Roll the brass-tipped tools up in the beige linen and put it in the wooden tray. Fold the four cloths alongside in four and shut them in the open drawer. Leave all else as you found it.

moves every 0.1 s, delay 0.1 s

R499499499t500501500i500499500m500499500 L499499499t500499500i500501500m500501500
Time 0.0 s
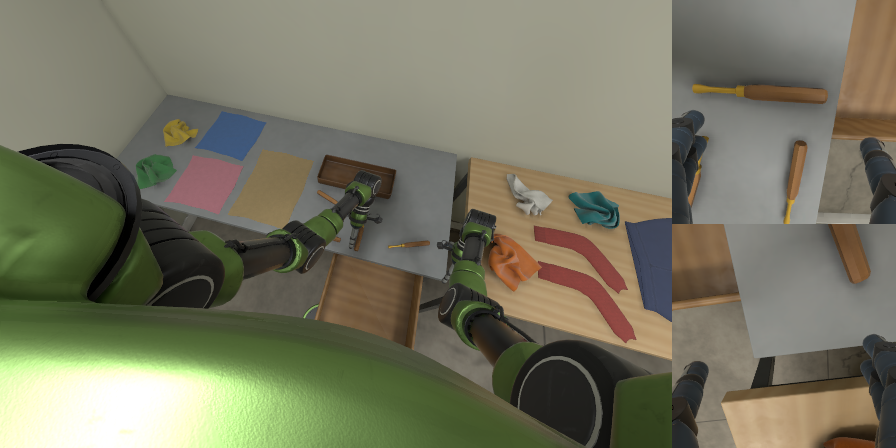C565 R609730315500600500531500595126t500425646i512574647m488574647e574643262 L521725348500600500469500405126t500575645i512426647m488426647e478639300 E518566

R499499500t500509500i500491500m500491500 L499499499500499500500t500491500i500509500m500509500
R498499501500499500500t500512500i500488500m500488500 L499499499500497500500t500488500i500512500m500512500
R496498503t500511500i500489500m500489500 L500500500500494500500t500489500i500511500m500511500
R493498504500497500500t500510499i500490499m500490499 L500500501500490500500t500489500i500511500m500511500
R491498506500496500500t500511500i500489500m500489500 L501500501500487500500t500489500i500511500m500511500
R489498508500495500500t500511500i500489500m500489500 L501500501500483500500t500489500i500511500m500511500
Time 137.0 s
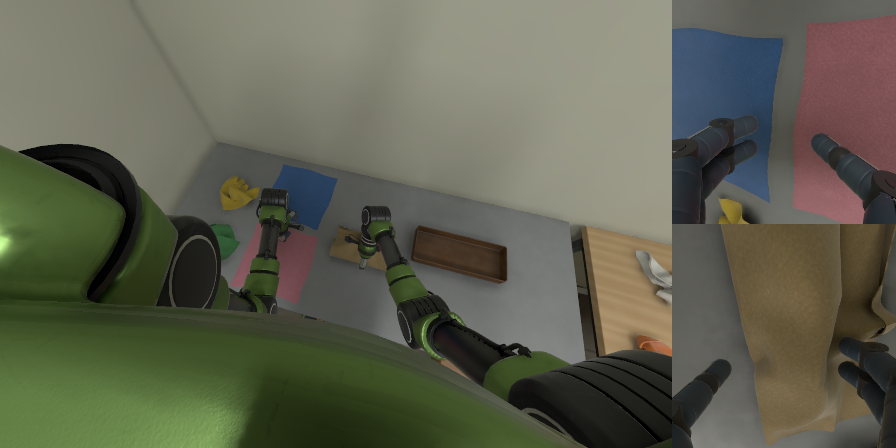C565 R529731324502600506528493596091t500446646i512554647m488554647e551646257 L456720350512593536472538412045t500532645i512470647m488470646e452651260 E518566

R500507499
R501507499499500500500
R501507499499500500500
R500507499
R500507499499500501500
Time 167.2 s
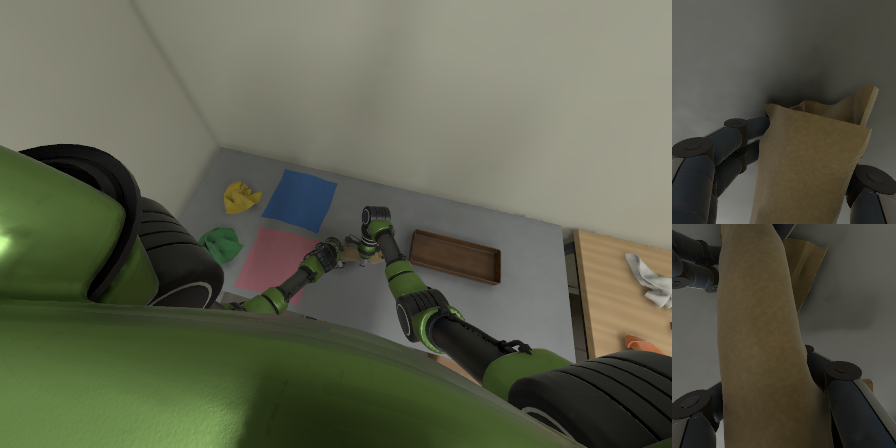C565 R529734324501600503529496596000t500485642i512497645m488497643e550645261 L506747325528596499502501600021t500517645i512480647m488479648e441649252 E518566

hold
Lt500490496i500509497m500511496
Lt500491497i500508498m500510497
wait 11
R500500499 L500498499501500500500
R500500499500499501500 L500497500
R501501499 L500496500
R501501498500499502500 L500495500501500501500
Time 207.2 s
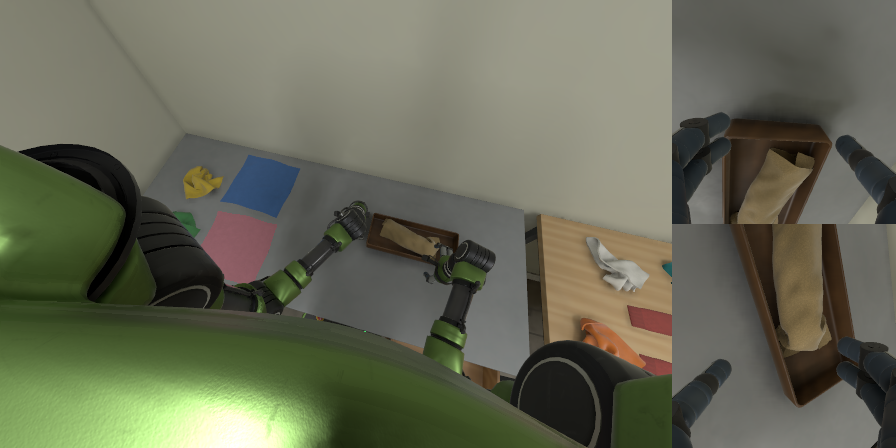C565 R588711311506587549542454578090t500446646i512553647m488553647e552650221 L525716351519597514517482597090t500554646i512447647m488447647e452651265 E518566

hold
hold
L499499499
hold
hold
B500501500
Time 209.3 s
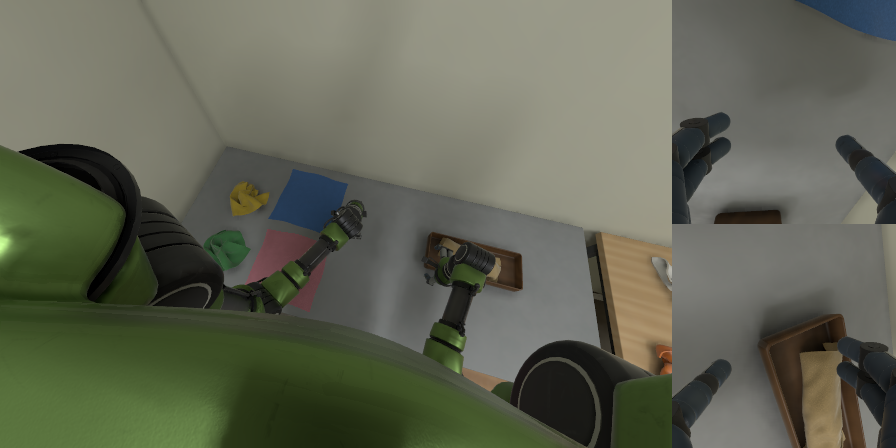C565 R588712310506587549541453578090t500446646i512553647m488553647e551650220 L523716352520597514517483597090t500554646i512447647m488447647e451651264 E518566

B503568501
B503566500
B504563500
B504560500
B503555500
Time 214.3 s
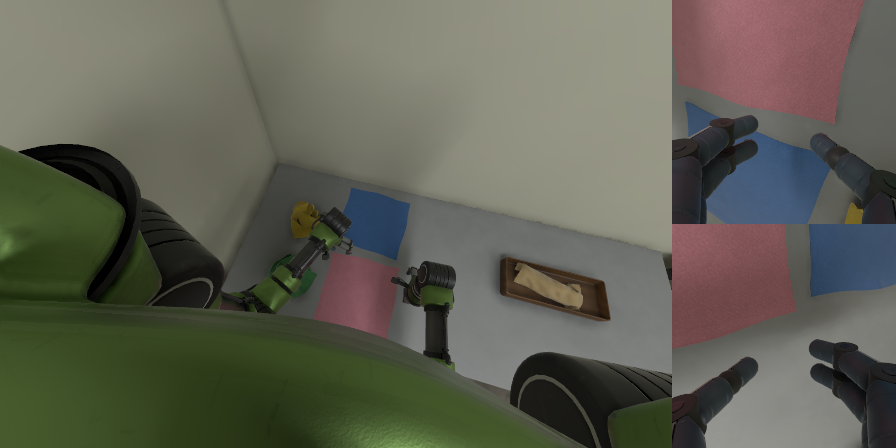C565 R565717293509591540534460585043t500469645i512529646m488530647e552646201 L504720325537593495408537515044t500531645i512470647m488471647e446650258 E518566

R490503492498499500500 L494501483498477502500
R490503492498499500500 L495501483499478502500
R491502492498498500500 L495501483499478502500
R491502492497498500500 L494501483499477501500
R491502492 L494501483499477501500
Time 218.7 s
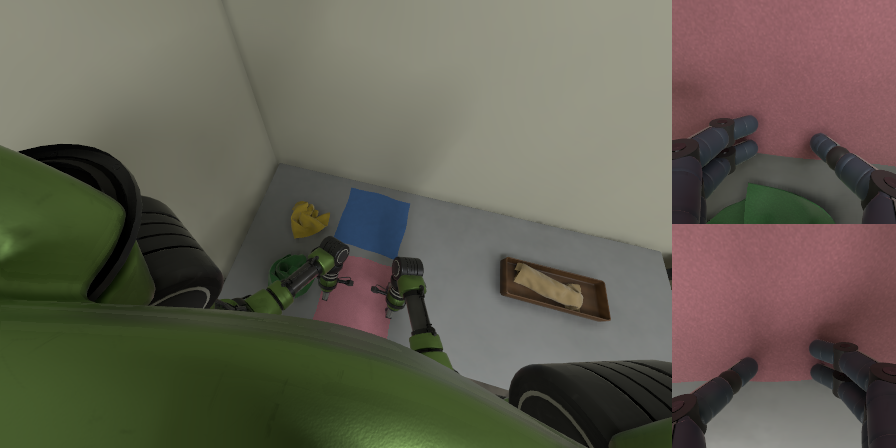C565 R550737280500600500526500597043t500469645i512529646m488530647e557650216 L494737295500600500473500404044t500531645i512470647m488471647e442650255 E518566

hold
hold
L500500499
R500501500 L500501499
L500502499
R500502500 L500503499
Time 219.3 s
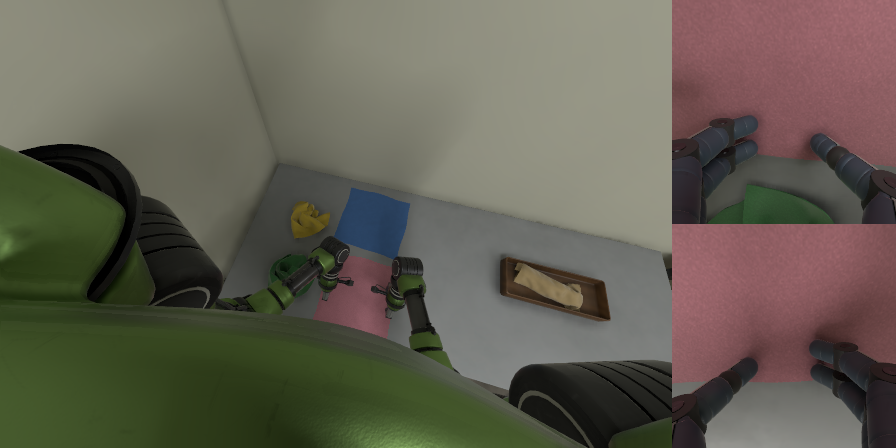C565 R550737280500600500526500597043t500469645i512529646m488530647e557650217 L494737295499600500473500404044t500531645i512470647m488471647e442650255 E518566

hold
hold
R500501499 Lm500499500
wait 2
Rt500505500i500496500m500495500 Lt500495500i500505500m500505500
hold
Ri500496500m500495500 Lt500495500i500505500
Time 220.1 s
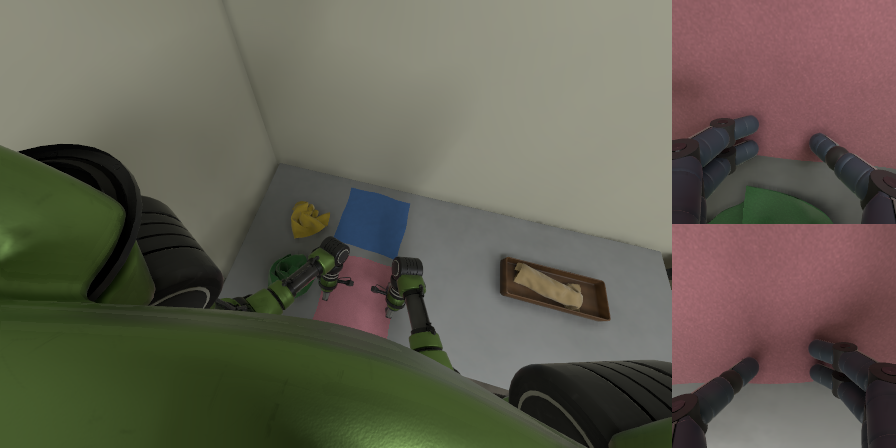C565 R550738280500600500526500597039t500471645i512528646m488528647e557650217 L494738295500600501473500404040t500529645i512472647m488472646e442650256 E518566

Rt500505500i500496500m500495500 L499502499t500495500i500505500m500505500
R499501499i500496500m500495500 Lt500495500i500505500m500504500
Rt500505500i500496500 Lt500495500i500505500m500504500
Rt500505500i500496500m500496500 Lt500496500i500505500m500504500
Rt500505500i500496500m500496500 L499501500t500496500i500505500m500504500
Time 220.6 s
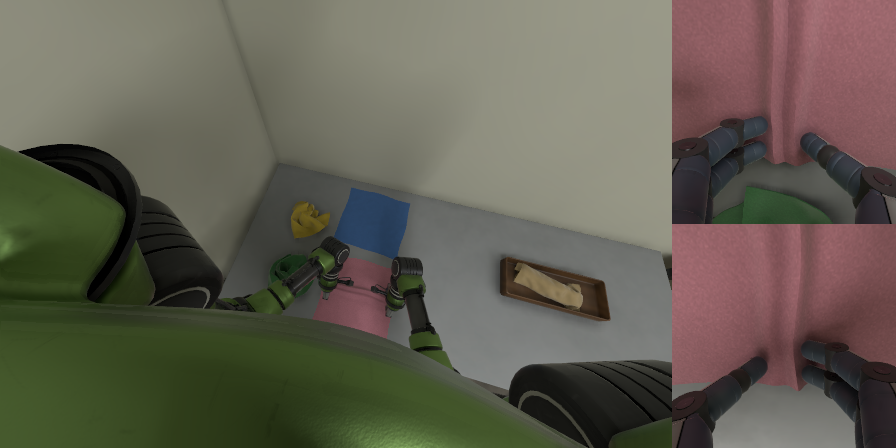C565 R550738280500600500526500597027t500478645i512522646m488522646e557650217 L494738295500600500473500404026t500522645i512479646m488479646e442650256 E518566

R500502499t500505500i500496500m500496500 Lt500496500i500505500m500504500
Rt500505500i500496500m500496500 Lt500496500i500505500m500504500
Rt500505500i500496500 L499502499t500496500i500505500m500504500
R500501499t500505500i500496501m500497501 Lt500496500i500505500m500504500
Rt500505500i500496501m500497501 Lt500496500i500504500
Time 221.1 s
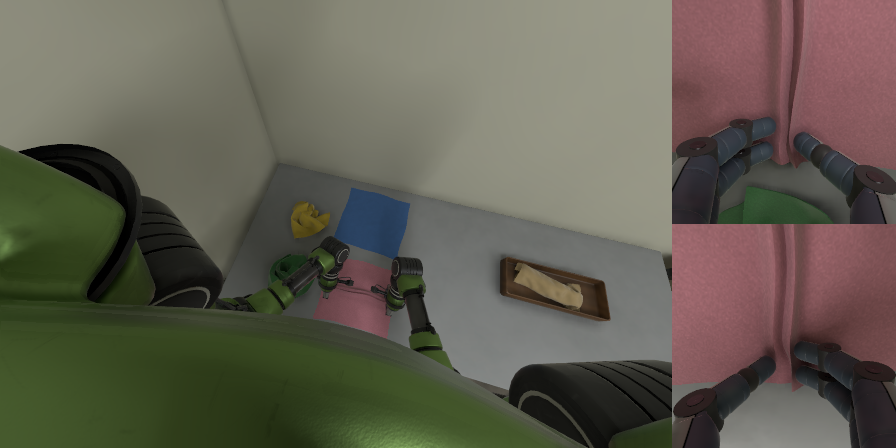C565 R550738280500600500526500597014t500485645i512516646m488516646e557650217 L494738295500600500473500404014t500516645i512485646m488485646e442650256 E518566

Rt500505500i500496500m500497500 Lt500496501i500504501m500504501
R500502499t500505500i500495500m500496500 L500501499t500496501i500504501
Rt500505500i500495500m500496500 Lt500496500i500505500m500504500
Rt500505500 Lt500495500i500506500m500505500
Rt500505500i500495500m500496500 Lt500495500i500506500m500505500
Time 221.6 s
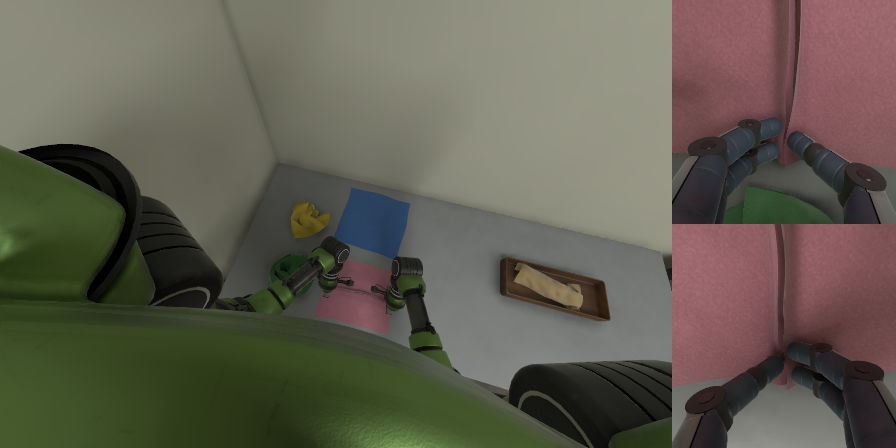C565 R550738280500600500526500597003t500492646i512511647m488512647e557650217 L494738295500600500473500404003t500511646i512491647m488490647e442650256 E518566

Rt500501500i500495500m500495500 Lt500499500i500506500m500505500
R500502499i500494500 Lt500500499i500502499m500506499
R500502499i500498499m500494499 Lm500507499
Rm500493499 Lm500507499
R500502498 L499502499
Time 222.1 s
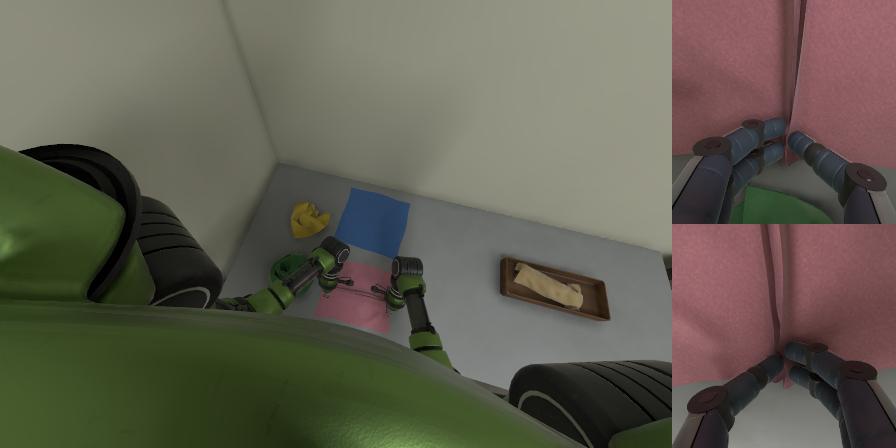C565 R550737280500600500526500597001t500491646i512509647m488510647e557650217 L495738295500600500473500404001t500512646i512493647m488495647e442650256 E518566

R500501498t500504499i500497499m500498499 Lt500496499i500503499m500502499
Rt500507497i500494498m500496498 Lt500493497i500506498m500503498
Rt500510496i500492497m500494497 Lt500490496i500508497m500505497
R500502499t500510496i500491497m500492497
Rt500508496i500492497m500493497
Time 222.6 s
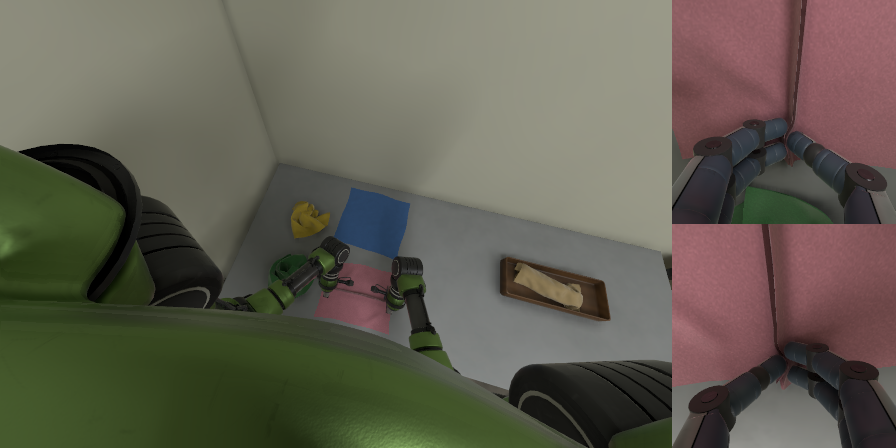C565 R550737280500600500526500597000t500494645i512509647m488509647e557650217 L495738295500600500473500404000t500511645i512494647m488496646e442650256 E518566

hold
L499502499
R500501499
hold
R500502499
hold
hold
L499503500
hold
R500501499 L499502499
hold
R500502499
hold
hold
hold
hold
R500501499
hold
hold
R500502499
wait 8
R500499499 L499500500501500500500
R501496499501501500500 L499497500
R501491499503501499500 L499492500503500499500
R501485499506501498500 L499485501505500498500
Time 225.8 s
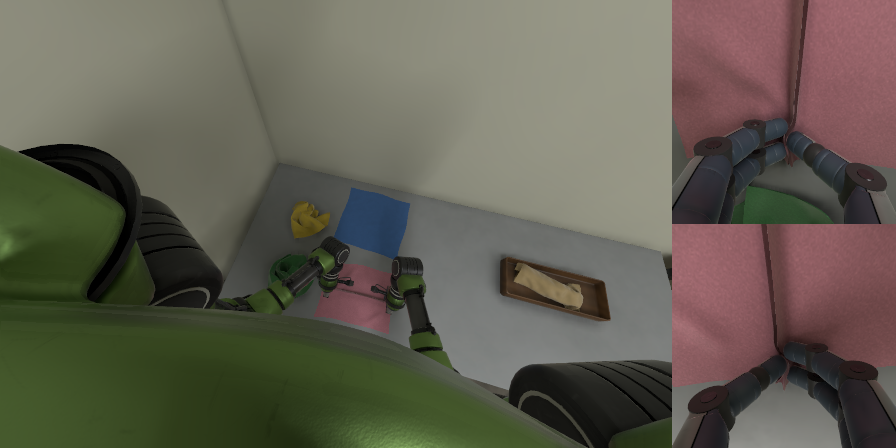C565 R550737280500600500526500597000t500494645i512508647m488509647e557650217 L494737295500600501473501404000t500511645i512494646m488496646e442650255 E518566

R501480500507500498500 L499480501507500498500
R501476501509500497500 L499476502509500497500
R501475501509501497500 L500474503509500497500
R501474502510501497500 L500474505510500497500
R501474503510501497500 L501474506510500497500
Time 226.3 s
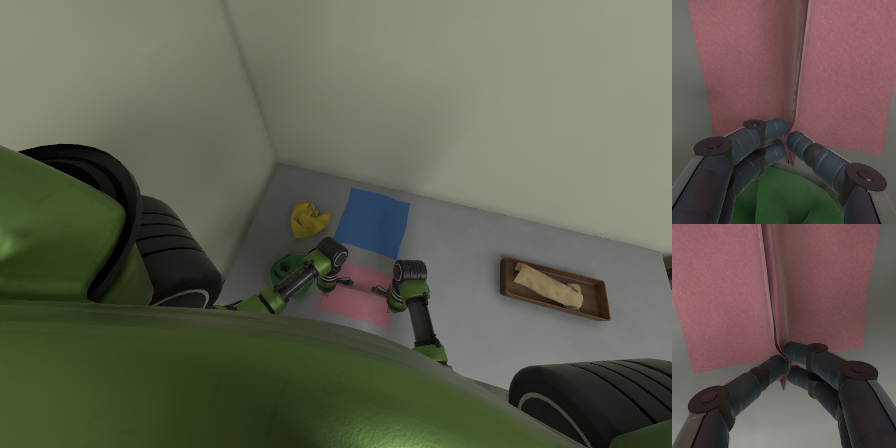C565 R551728281504599512527488596000t500494645i512508647m488509647e558648209 L495728297504599512473512404000t500511645i512494647m488496646e437649251 E518566

R502474505511501497500 L501474506511501497500
R502475506511501497500 L501475507511501497500
R503475506511501497500 L502475508511501497500t500492497
R503475506511501497500 L502476509511501497500
R503476507511501496500 L502475509511501497500
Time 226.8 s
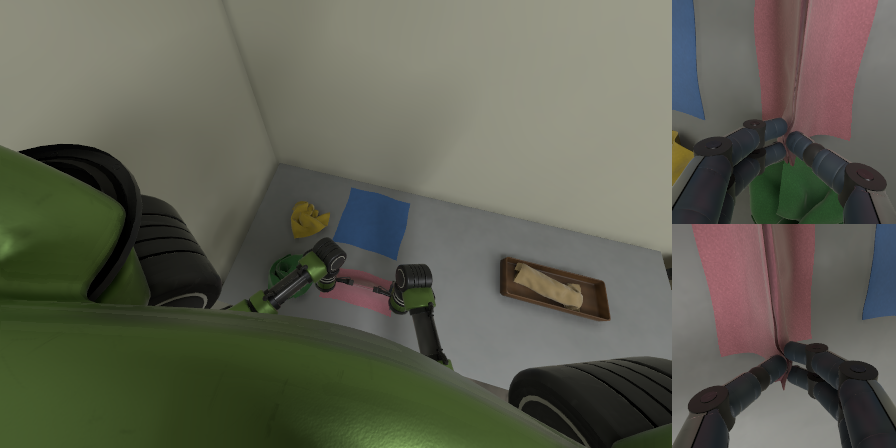C565 R551717283508596526527473592000t500494645i512508647m488509647e559646201 L496718300508596527473528408000t500511645i512494647m488496646e431647247 E518566

R503476508511501496500 L502476510511501497500
R503477509511501497500 L503476511511501497500
R504477510511502497500 L503477512511501497500
R504478510511501497500 L503478512510501497500
R504479511510501497500 L503480512510501498500
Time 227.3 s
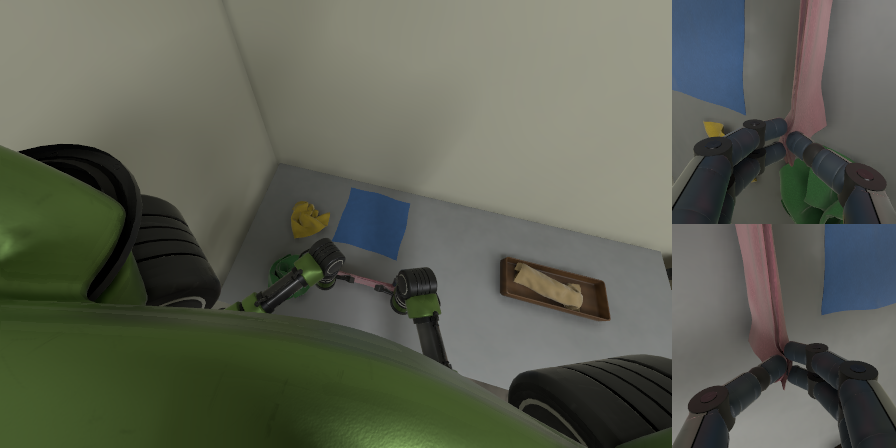C565 R553708288513590541527457586000t500494645i512509647m488509647e561644195 L497708305513590541474543414000t500511645i512494647m488495647e426645246 E518566

R503481509509501497500 L503482512509501498500
R503486507507501498500 L502487509507500498500
R502491505 L501491507505500499500
hold
R501498502501500499500
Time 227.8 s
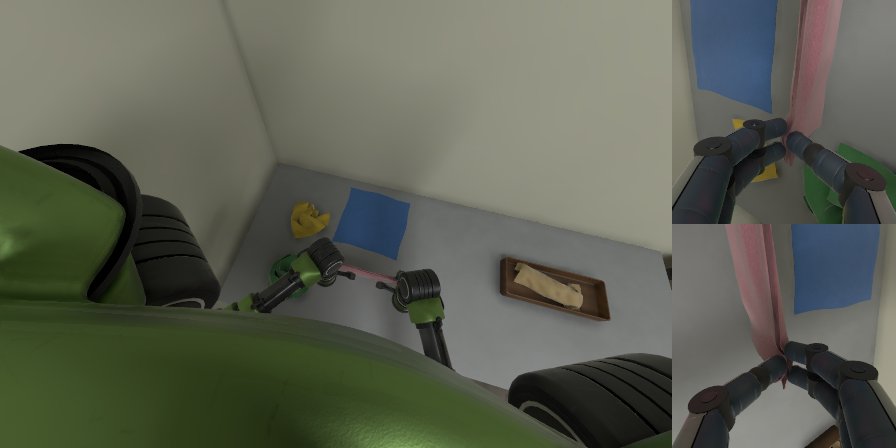C565 R554701291516585550527448581000t500494645i512509647m488509647e562642193 L499701309516585550474552419000t500510645i512494647m488495647e424644245 E518566

hold
hold
hold
hold
R500500499
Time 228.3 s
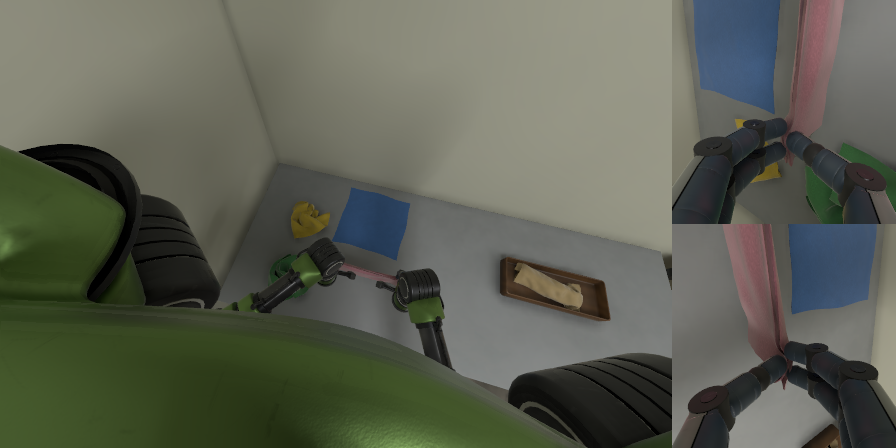C565 R554701291516585550526447581000t500494645i512509647m488509647e562642193 L499701309516585550474553419000t500510645i512494647m488495647e424644245 E518566

L499500500
hold
hold
hold
hold
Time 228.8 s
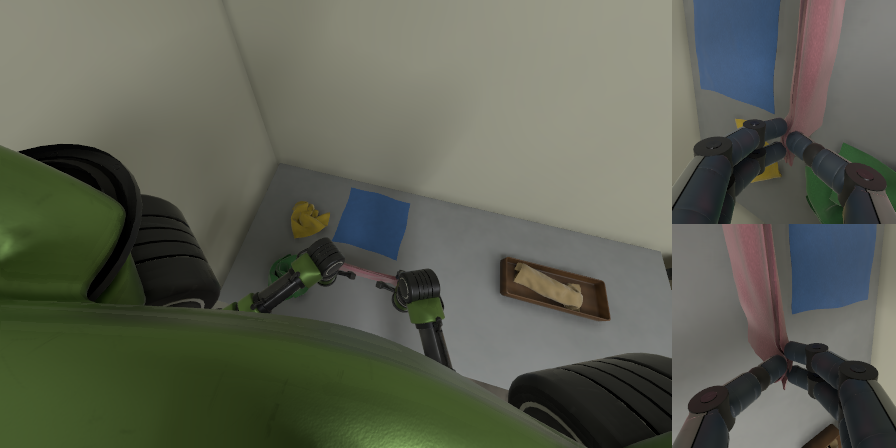C565 R554701291516585550526447581000t500494645i512509647m488509647e562642192 L499701309516585550474553419000t500510645i512494647m488495647e424644245 E518566

hold
hold
hold
hold
hold
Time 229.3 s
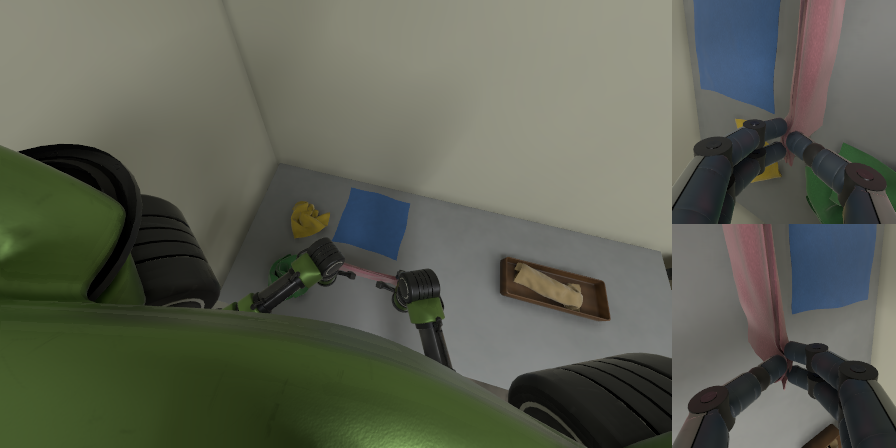C565 R554701291516585550526447581000t500494645i512509647m488509647e562642192 L499701309516585550474553419000t500510645i512494647m488495647e424644245 E518566

R501501502 L500501502
R502502504 L501503504
R503505508 L502505508
R504508512 L503508512
R504511516 L505511515
R505515516 L505514516
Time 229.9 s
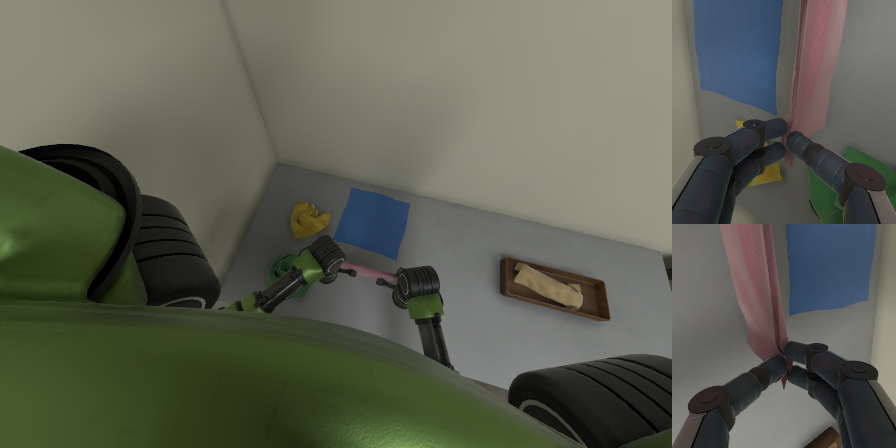C565 R555702294516585550526447581000t500494645i512509647m488509647e561643195 L500703312516585550474553419000t500510645i512494647m488495647e426645246 E518566

R503518512501500500500 L503517511501500500500
R501520503502500500500 L501519503
R498517493503500499500 L497517492502500499500
R495514484503500499500 L495514484502500499500
R493511478 L493511479503500499500
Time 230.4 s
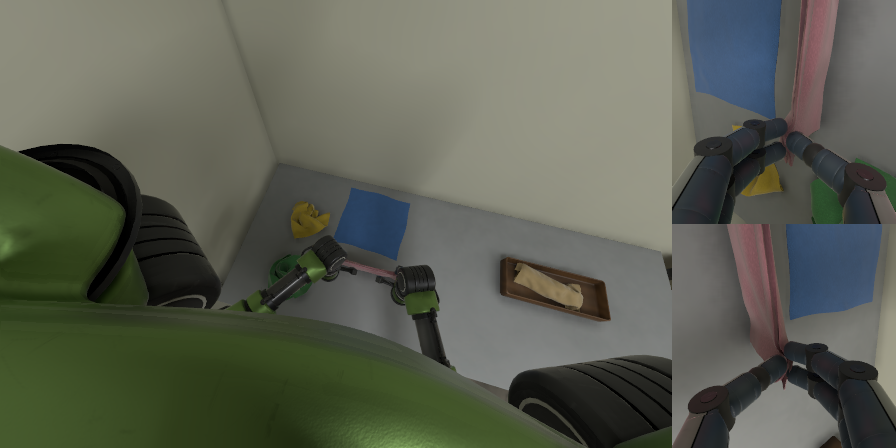C565 R555710296517584552526446580000t500494645i512508647m488509647e560644197 L500710314516584552475554420000t500510645i512494647m488495647e429646246 E518566

R493510476502500499500 L492510477
R493510477503500499500 L492511476502501499500
R494511478 L493512477503501499500
R494513478503500500500 L493513478503500499500
R494515479503499500500 L493515479503500499500
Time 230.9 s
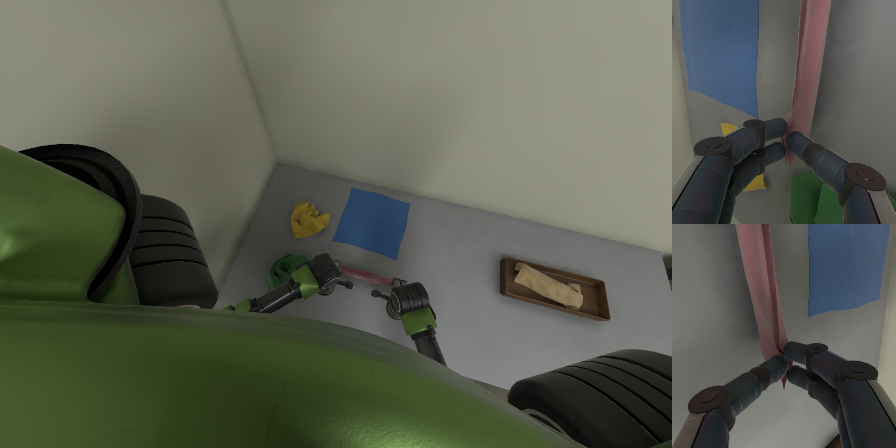C565 R552714288518582555525442578000t500494645i512508647m488509647e566641190 L498714305518582555475558422000t500510645i512494647m488495647e420643246 E518566

R494516479504499499500 L493516480503500499500
R494517480504500499500 L493517480503500499500
R494517481504500499500 L493517481503500498500
R494518481503500499500 L493518481503500498500
R494518481503500499500 L493518481504500499500
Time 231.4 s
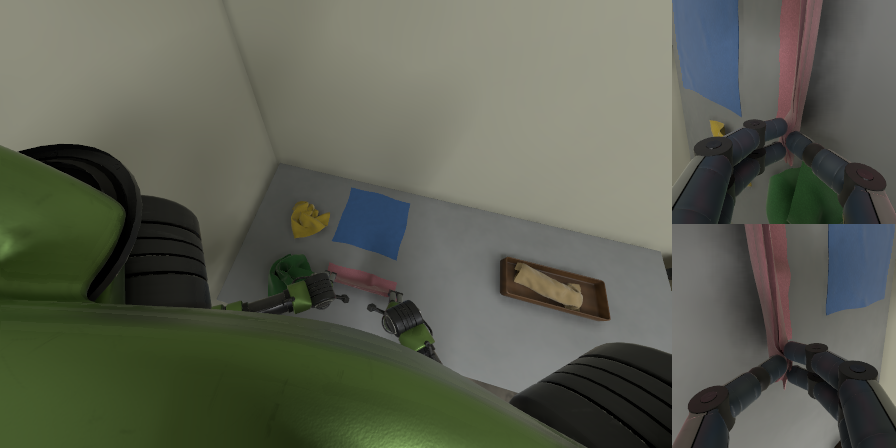C565 R550721280519578559524438575000t500494645i512508647m488509647e576637186 L495721297519579559476562425000t500510645i512494647m488495647e412641251 E518566

R494518481503500499500 L494518481504500499500
R495517480504500499500 L494517481503500499500
R495517480504500499500 L493517481503500499500
R494516480504500499500 L493516480503501499500
R494516480503499499500 L493516480503501499500
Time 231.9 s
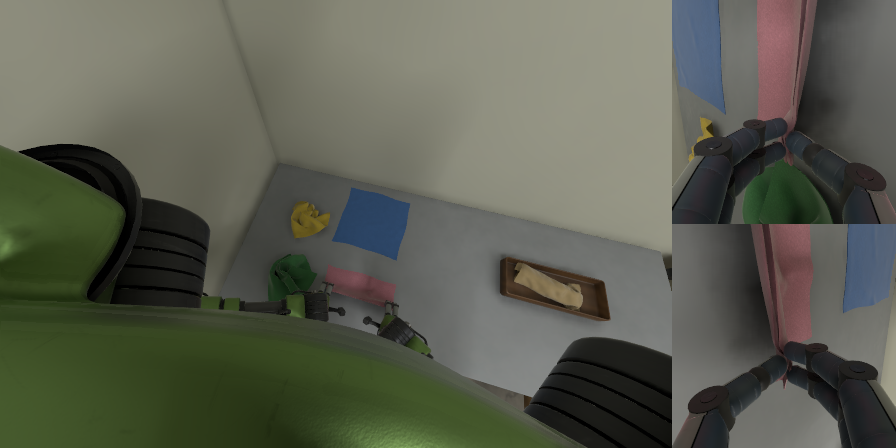C565 R547728272521575563523433571000t500494645i512508647m488509647e590635191 L493728289520575563477566428000t500510645i512494647m488495647e407640261 E518566

R494515479503499499500 L492515479503500499500
R494514479503500500500 L493514479503500499500
R494512479502500500500 L493512480503500499500
R494510481502500500500 L494510481
R495507485 L495507485501500499500
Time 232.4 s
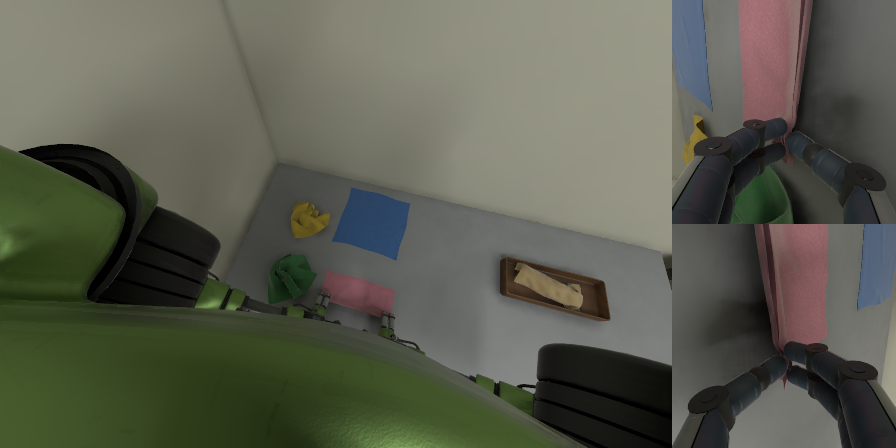C565 R545734263521572567522430568000t500494645i512508647m488509647e604635210 L490734281521571567478570432000t500510645i512494647m488495647e409640276 E518566

R496504490 L496505490
R498502494 L497502494
L498501497500500500500
L499500498
hold
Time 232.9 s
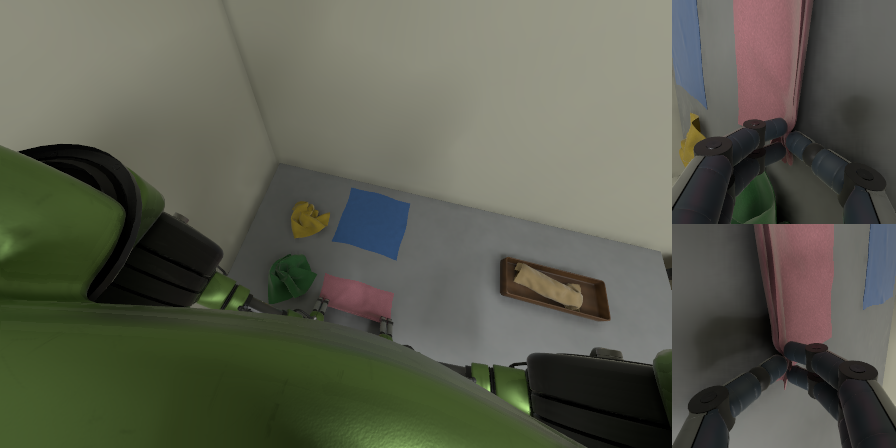C565 R543735260521571567522430567000t500494645i512508647m488509647e606636222 L489736278522571567478571433000t500510645i512494647m488495647e412640282 E518566

hold
Rt500507497 Li500506497
Rt500502499i500497498m500498499 Lt500497498i500501498m500501498
Rt500492500i500506499m500506499 Lt500505500i500492500m500491500
Rt500485501i500512500m500511500 Lt500511500i500486500m500485500
Rt500484501i500513500m500512500 Lt500512501i500486500m500485500
Rt500490501i500509501m500508501 Li500491500m500490500
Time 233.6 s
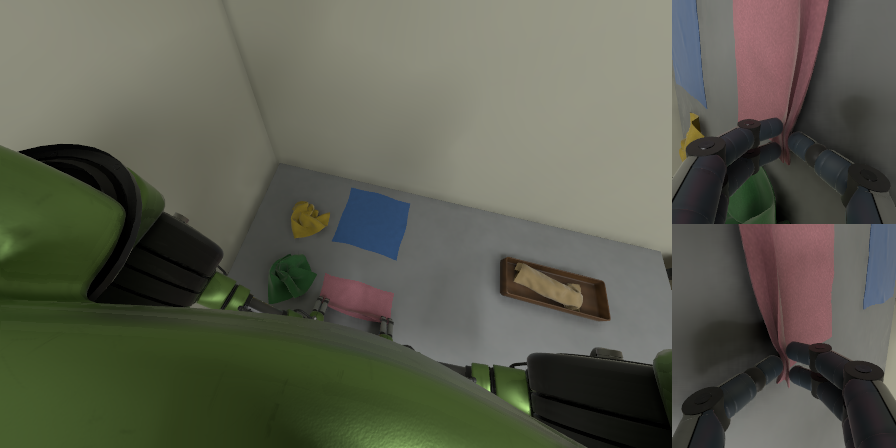C565 R544735260521571567522430568008t500487645i512513646m488513646e606636222 L488736278522571567478571432009t500514645i512488646m488488646e412640282 E518566

Rt500496500i500504500 Lm500496500
Ri500501500
Rt500496501 Lt500504501
R500499499 L500499500
R500498499 L500498499t500505501
R499496498t500495501 L500496498
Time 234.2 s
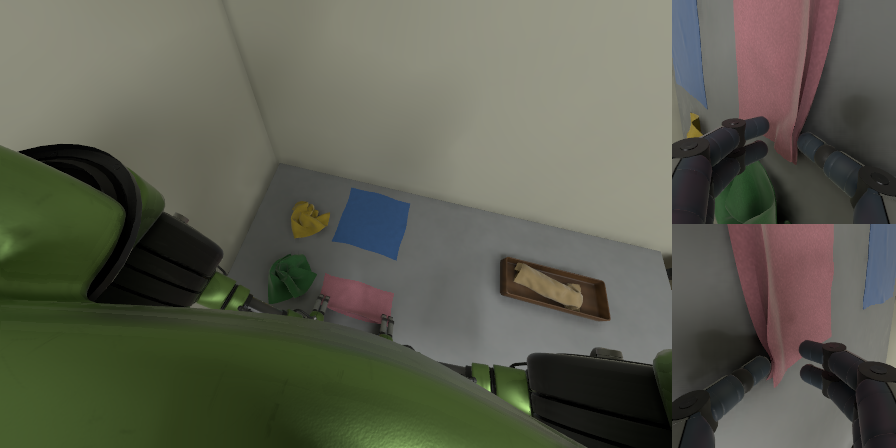C565 R543735260521571567522430568025t500479645i512521647m488521647e607636222 L489735278522571567478570432025t500521645i512479646m488479646e412640282 E518566

R499495497 L499495497t500504501
R498493495 L498493495t500503501
R498490493t500501500 L497490493t500499500
R497487492 L497487491
R497488493t500502500 L497485491
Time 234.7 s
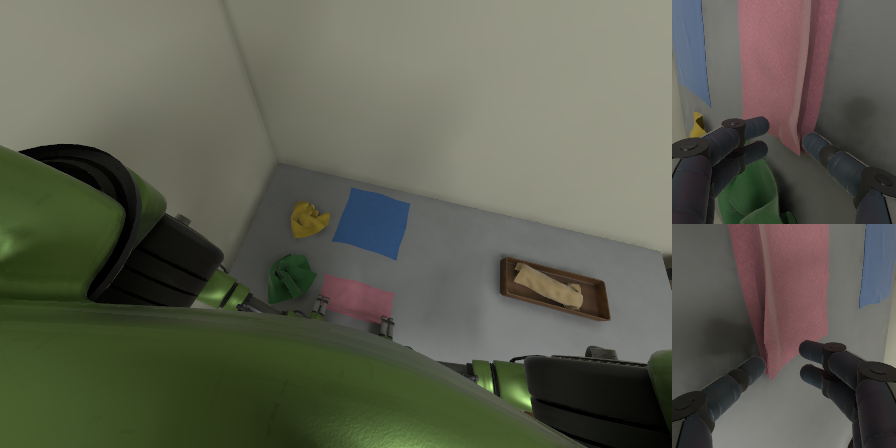C565 R543732258521571567522430567028t500476646i512521647m488521647e608635225 L488732276522571567478571432028t500524646i512479646m488479646e412640285 E518566

R498492496 L497489493
R499496498
hold
L500499499
hold
hold
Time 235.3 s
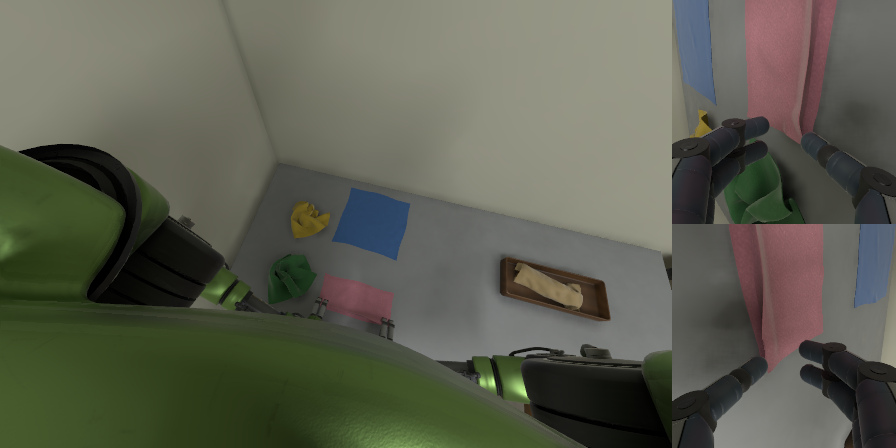C565 R542730257521571567522430568026t500477646i512521647m488521647e609635229 L487729274522571567478570432027t500523646i512479646m488479646e413639288 E518566

R500496502t500496500i500505500m500505500 L501496502t500504499i500495500m500495500
R501490505 L501491505
R502481510499500500500 L502482511499500501500t500504500
R503473515498500500500 L503475517498500501500
R503469522497500500500 L505471524497500501500
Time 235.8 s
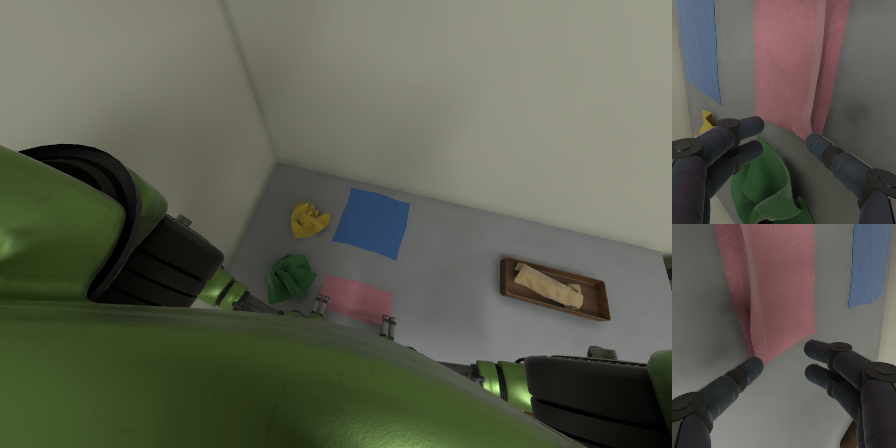C565 R543726259521572566522430568034t500474646i512526647m488525647e610634225 L488725276521572566478570432035t500527645i512475646m488475646e410638286 E518566

R505468527496500500500 L506470529496500501500
R506471531496501501500 L507472533496500501500
R508475535496500501500 L508476536496500501500
R509479539496500501500 L510479540497500501500
R511481545496500501500 L511481545496500502500
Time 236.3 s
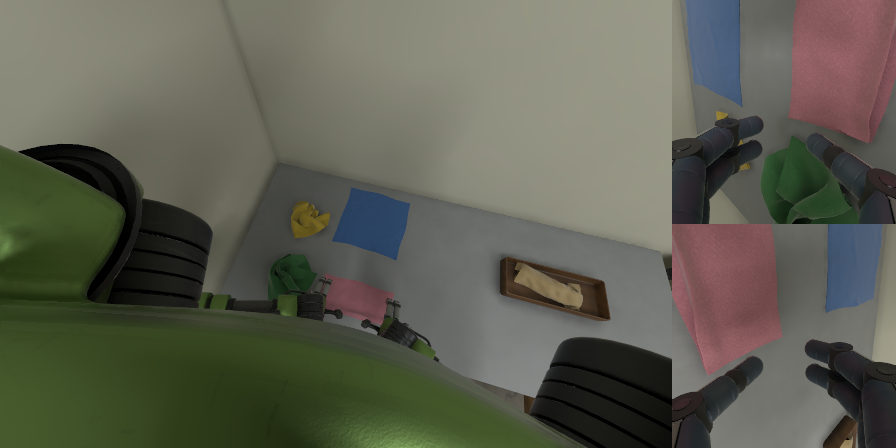C565 R546713273520576561523435573035t500473646i512526647m488526647e592633190 L492713291520576561477564427036t500528645i512474646m488474646e402637259 E518566

R512482549496500501500 L512482549496500502500
R513483552496500501500 L513484552496500502500
R514485552496500501500 L513486552496500502500
R515487553495500501500 L512487553496500501500
R515489553495501501500 L512489553496499501500
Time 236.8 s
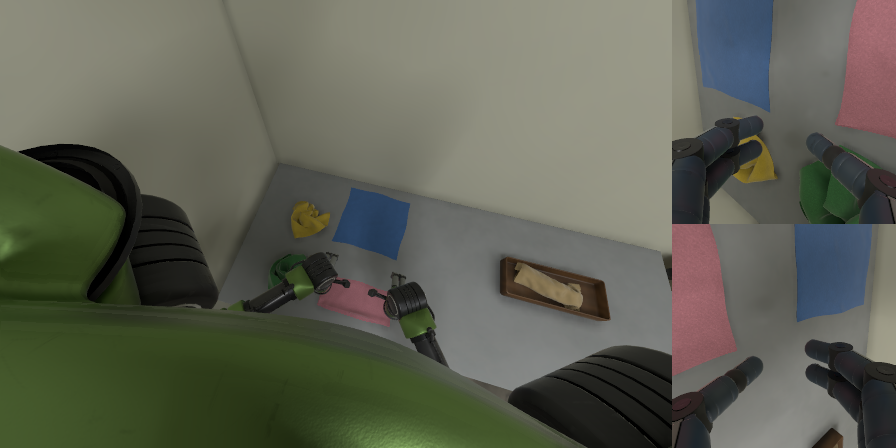C565 R550707291518580557524440576035t500473646i512526647m488526647e570640190 L496707309518580557475559424036t500528645i512474646m488474646e417642244 E518566

R514491553495501501500 L513491553496499502500
R514493553495501501500 L513493553496499502500
R514495553496500501500 L514495553496500502500
R515497553496500501500 L514497553496500502500
R515498552497500501500 L514498552497500501500
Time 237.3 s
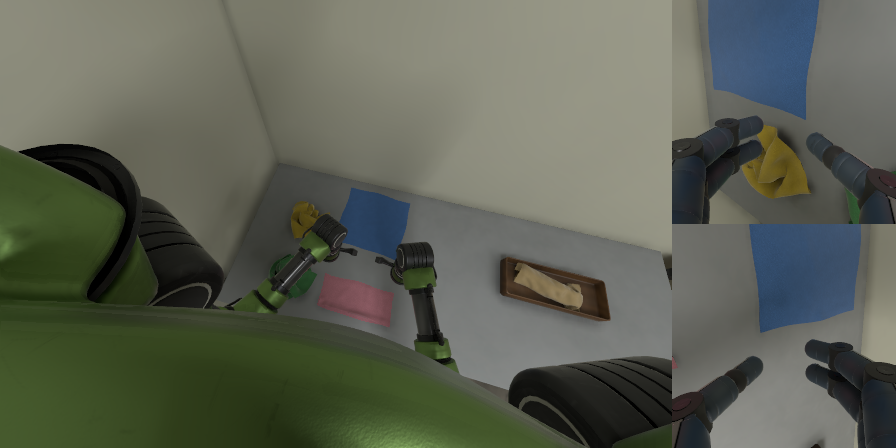C565 R556704313517584551526446580035t500473646i512526647m488526647e558649210 L502704331517584551474554420036t500528645i512474646m488474646e438649250 E518566

R515499552497500501500 L514498552497500501500
R515499552 L514498552498500501500
R515499552498500500500 L514498552498500501500
R515499551498500500500 L514499551498500501500
R515498550498500501500 L514499550498500501500
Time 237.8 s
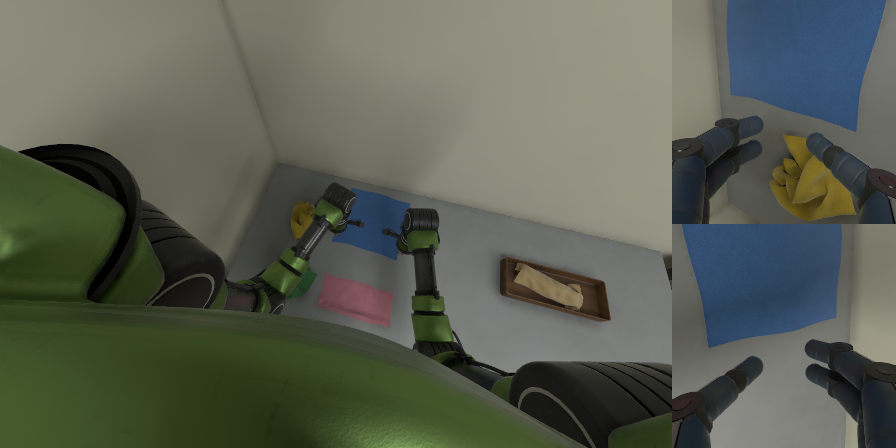C565 R563704335516587548526450582035t500473646i512526647m488526647e556651234 L508704353515587547473550418036t500528645i512474646m488474646e454651268 E518566

R514498546498500501500 L513499546498500501500
R512498540 L511498540
R509499529499500500500 L508498529499500500500
R505499518499500500500 L505498519
R502499508
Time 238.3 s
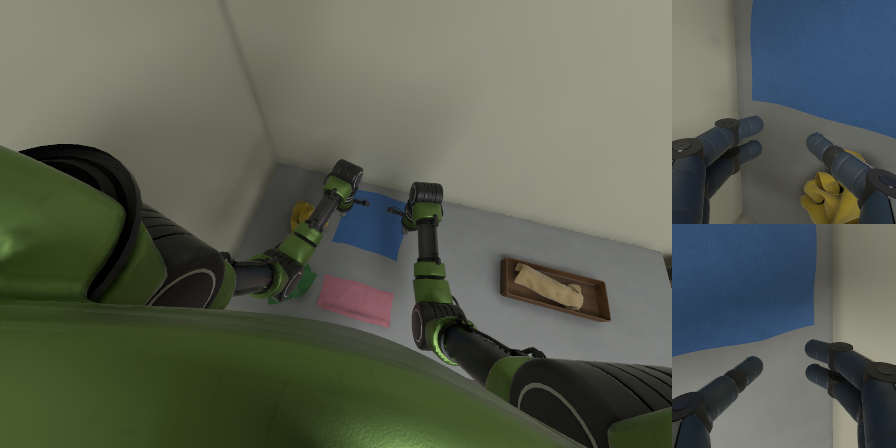C565 R568704352515588545527452584035t500473646i512526647m488526647e558647254 L513704370515588545473547416036t500528645i512474646m488474646e464648284 E518566

L501499503500499500500
R500499500
hold
hold
hold
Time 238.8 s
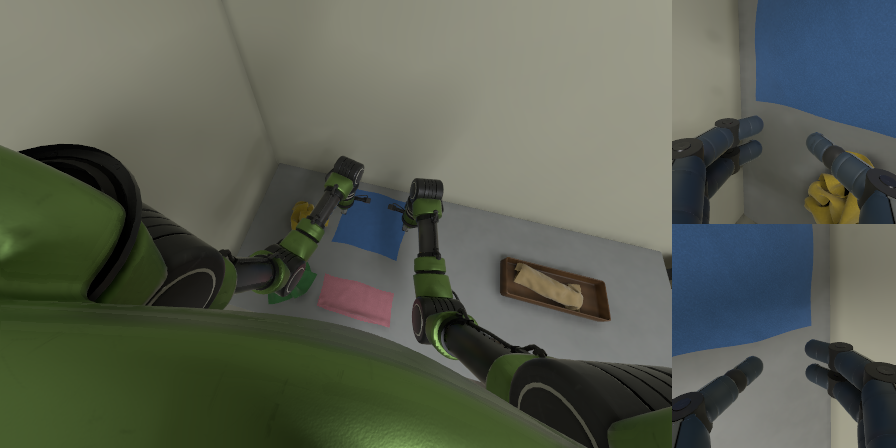C565 R568704354515588545527453584035t500473646i512526647m488526647e558647257 L513704372514588545473547416036t500528645i512474646m488474646e465647287 E518566

R500502499e500503501 L499502499e501503501
R499509499e500510501 L499509499e501510501
R499518498e500518501 L499518499e501518501
R499527499e500524501 L500527499e501523501
R500532499e500526501 L500531499e501526501
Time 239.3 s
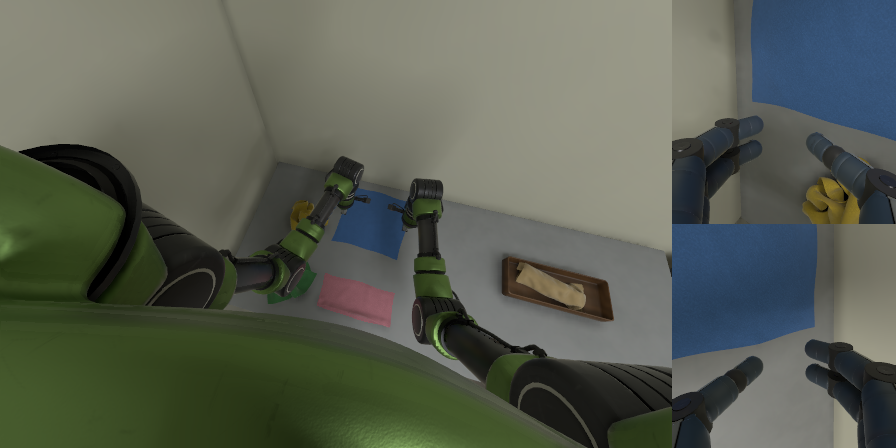C565 R568705354515588545527453584035t500473646i512526647m488526647e558647257 L513705372514588545473547416036t500528645i512474646m488474646e465647287 E518566

R500530499e500527501 L500530499e501527501
R500528499e500527501 L500529499e501527501
R500526499e500527501 L500526499e501527501
R500521499e500527501 L500521499e501527501
R500513499e500520501 L499512499e501520501
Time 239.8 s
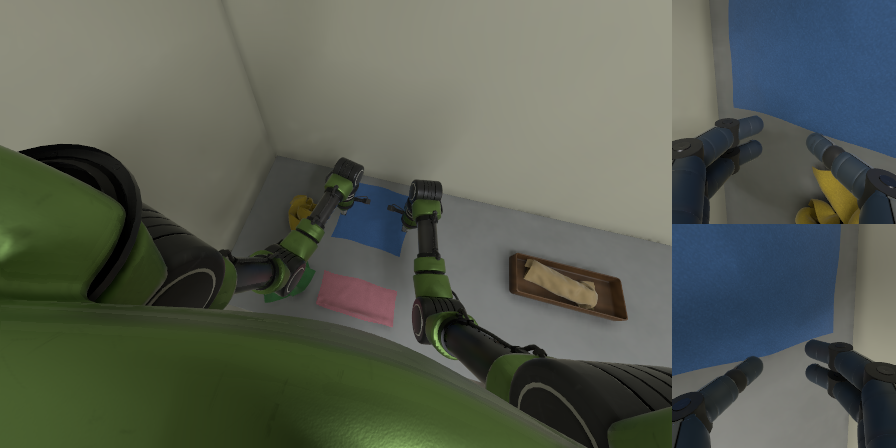C565 R568705354515588545527453584035t500473646i512526647m488526647e558647257 L513705372514588545473547416036t500528645i512474646m488474646e465647287 E518566

L499505499
hold
hold
hold
R500502499499500500500 L500502499499501501500
R500504500497500501500 L501505500497501501500
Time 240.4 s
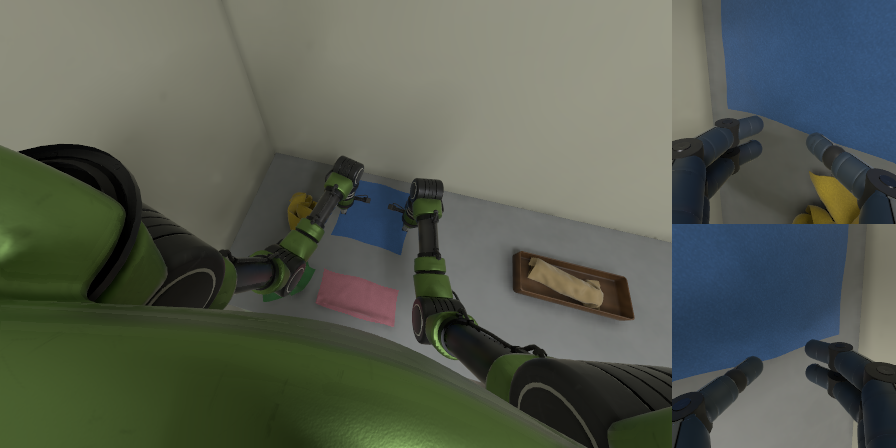C565 R568704354515588545527453584035t500473646i512526647m488526647e558647257 L513704372514588545473547416036t500528645i512474646m488474646e465647287 E518566

R501509501494501502500 L502509501494501502500
R501513502491501503500 L503513503491500503500
R502518501488501504500 L503517504488500504500
R502519501486501505500 L503519503486501505500
R502519501485501505500 L503518503484501505500
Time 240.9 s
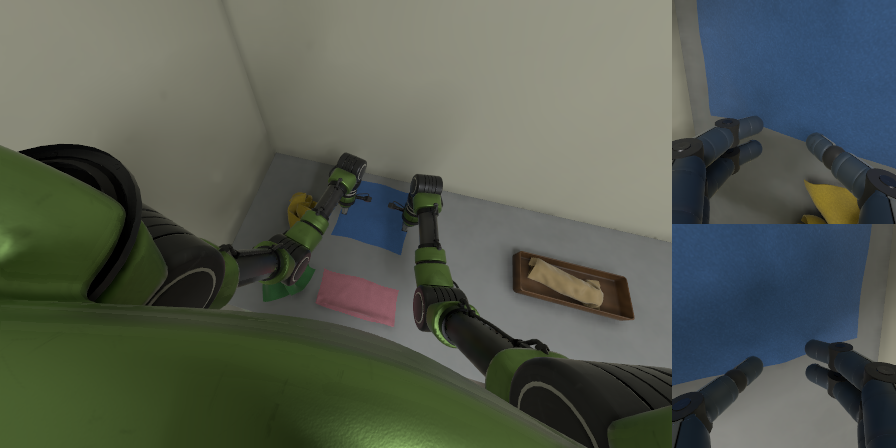C565 R569709354512593534529464589035t500473646i512526647m488526647e559644263 L514709372511593535471536411036t500528645i512474646m488474646e469644293 E518566

R502516501484501505500 L503516502484501505500
R501514501484500506500 L502514502484501505500
R501512501484500506500 L501512501484500505500
R501509501485500505500 L501509501485500505500
R501507500487500504500 L500506500487500504500
